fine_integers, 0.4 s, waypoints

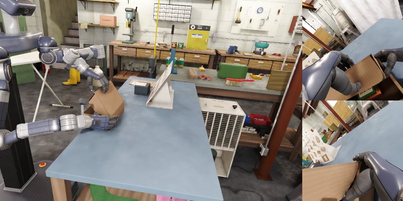R 532 -57 70, -2 97 -24, 99 -2 -15, 96, tips 17 -8 123, 21 106 124, 4 106 126, -13 107 122, -28 105 102. L 478 -2 185, 25 -2 -97, -97 7 -25, 45, tips 15 -15 124, 21 -75 125, 4 -75 125, -12 -73 122, -27 -73 110. Base. Camera 826 -991 575, -6 92 -38, 99 9 7
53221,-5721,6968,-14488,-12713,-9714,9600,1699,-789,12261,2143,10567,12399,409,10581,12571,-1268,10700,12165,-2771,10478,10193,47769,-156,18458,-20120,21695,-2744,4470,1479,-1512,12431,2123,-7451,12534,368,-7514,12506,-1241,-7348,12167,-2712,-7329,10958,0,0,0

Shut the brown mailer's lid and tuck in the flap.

52978,-6430,7298,-13539,-13070,-9025,9600,1219,-784,12227,2137,10563,12401,417,10566,12547,-1262,10697,12168,-2763,10480,10204,48125,-106,17899,-20164,21717,-2681,2818,1478,-2315,12326,2123,-7151,12435,369,-7463,12483,-1241,-7278,12174,-2709,-7311,10958,6,-1,-2
